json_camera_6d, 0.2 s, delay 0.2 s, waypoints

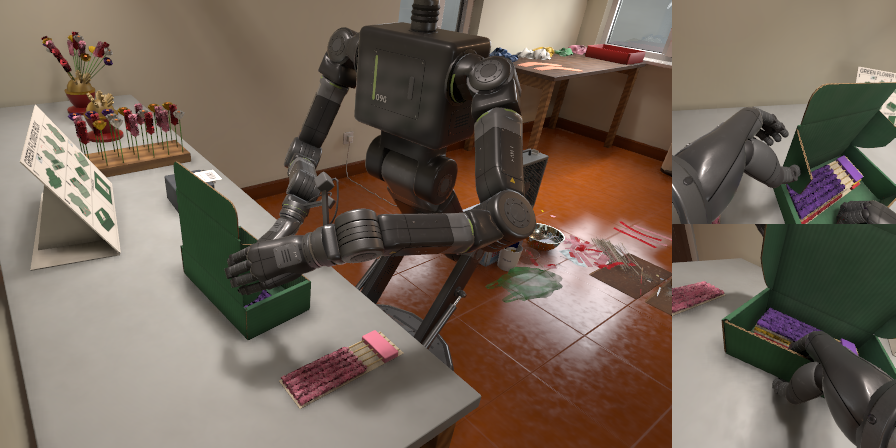R -124 125 1092, 8 98 19, -73 19 -66, 18, tips 15 30 124, 21 63 126, 4 63 125, -13 63 121, -28 66 110. L -152 70 853, -51 25 83, 82 -15 55, 48, tips 16 -14 124, 21 -77 126, 4 -78 126, -12 -78 122, -28 -79 109. Base. Camera 1439, 6 -87 -50
{"right": {"position": [-0.124, 0.125, 1.092], "rotation": [0.680, 0.082, -0.729, -0.729, 0.187, -0.659], "gripper": 0.018, "thumb": [0.015, 0.030, 0.124], "index": [0.021, 0.063, 0.126], "middle": [0.004, 0.063, 0.125], "ring": [-0.013, 0.063, 0.121], "little": [-0.028, 0.066, 0.110]}, "left": {"position": [-0.152, 0.070, 0.853], "rotation": [-0.263, -0.956, 0.128, 0.821, -0.153, 0.550], "gripper": 0.048, "thumb": [0.016, -0.014, 0.124], "index": [0.021, -0.077, 0.126], "middle": [0.004, -0.078, 0.126], "ring": [-0.012, -0.078, 0.122], "little": [-0.028, -0.079, 0.109]}, "base": [0.000, 0.000, 0.000]}

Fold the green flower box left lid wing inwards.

{"right": {"position": [-0.123, 0.134, 1.101], "rotation": [0.670, 0.074, -0.739, -0.735, 0.207, -0.645], "gripper": 0.018, "thumb": [0.015, 0.031, 0.125], "index": [0.021, 0.064, 0.125], "middle": [0.004, 0.063, 0.125], "ring": [-0.015, 0.071, 0.124], "little": [-0.027, 0.067, 0.110]}, "left": {"position": [-0.153, 0.069, 0.854], "rotation": [-0.260, -0.958, 0.120, 0.821, -0.153, 0.550], "gripper": 0.046, "thumb": [0.017, -0.017, 0.124], "index": [0.021, -0.078, 0.126], "middle": [0.004, -0.078, 0.126], "ring": [-0.012, -0.077, 0.122], "little": [-0.028, -0.079, 0.109]}, "base": [0.000, 0.000, 0.000]}
